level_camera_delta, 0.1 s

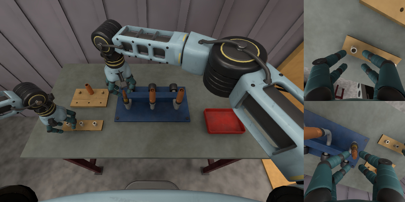R -114 450 350, 0 100 -1, -92 0 -40, 19, tips 19 -17 131, 19 18 131, -19 17 131, -19 -17 131. L -368 583 255, 0 100 0, 92 0 38, 34, tips 19 25 131, 19 -25 131, -19 -25 131, -19 25 131. Base. Head 0 57. Camera 632, 0 84 55, 100 0 0

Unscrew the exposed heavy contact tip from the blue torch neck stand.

R500500500500501500499t500500500i500499500m500500500r500500500 L500500500500500500499t500500500i500500500m500500500r500500500 B500500500
